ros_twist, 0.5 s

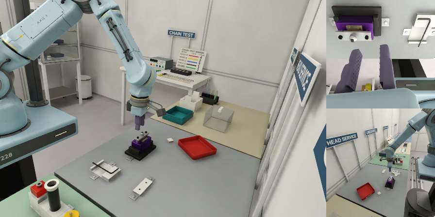R 450 269 150, 0 -1 -100, 23 -97 1, 30. Camera 824 -240 498, -44 81 -39, 85 51 10

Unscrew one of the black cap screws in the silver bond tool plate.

twist: {linear: {x: -0.002, y: 0.040, z: -0.039}, angular: {x: 0.00, y: 0.00, z: -0.18}}
gripper: {position: 0.030}
